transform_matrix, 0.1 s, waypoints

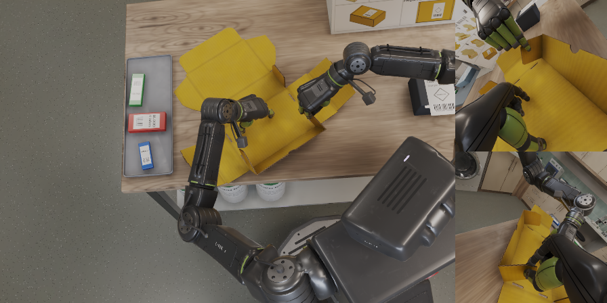R 421 -82 935, 0 14 -99, 3 99 14, 0, tips 14 38 123, 18 48 125, 6 45 63, -10 43 56, -22 42 51. L 496 49 876, 2 0 -100, 0 100 0, 53, tips 13 -1 124, 13 -95 125, 6 -43 73, -10 -41 65, -22 -40 59. Base. Camera 9 262 2179, 33 -7 -94, -47 -88 -10
right matrix: -0.999 0.034 -0.003 0.421 0.033 0.990 0.136 -0.082 0.007 0.135 -0.991 0.935; gripper: 0.000; thumb: 0.014 0.038 0.123; index: 0.018 0.048 0.125; middle: 0.006 0.045 0.063; ring: -0.010 0.043 0.056; little: -0.022 0.042 0.051
left matrix: -1.000 0.001 0.020 0.496 0.001 1.000 0.004 0.049 -0.020 0.004 -1.000 0.876; gripper: 0.053; thumb: 0.013 -0.001 0.124; index: 0.013 -0.095 0.125; middle: 0.006 -0.043 0.073; ring: -0.010 -0.041 0.065; little: -0.022 -0.040 0.059
base: 0.000 0.000 0.000

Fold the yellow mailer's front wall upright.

right matrix: -0.999 0.034 -0.001 0.434 0.033 0.991 0.132 -0.083 0.005 0.132 -0.991 0.919; thumb: 0.021 0.072 0.104; index: 0.025 0.013 0.101; ring: -0.010 0.042 0.056; little: -0.021 0.041 0.052
left matrix: -1.000 -0.004 0.003 0.493 -0.004 1.000 0.003 0.051 -0.004 0.003 -1.000 0.864; gripper: 0.054; thumb: 0.015 0.001 0.124; index: 0.015 -0.094 0.126; middle: 0.006 -0.043 0.072; ring: -0.010 -0.041 0.063; little: -0.021 -0.040 0.058
base: 0.000 0.000 -0.001
